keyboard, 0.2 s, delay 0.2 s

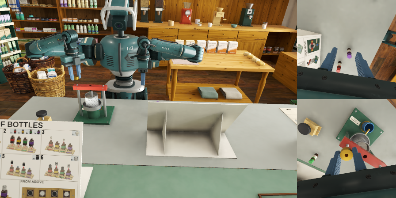R -373 429 1021, 0 100 0, 68 0 73, 29. L -17 455 1048, 0 100 -1, 1 1 100, 46. Base. Camera 688, 1 47 88, 100 -3 0

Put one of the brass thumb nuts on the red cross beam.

R> f11 x29
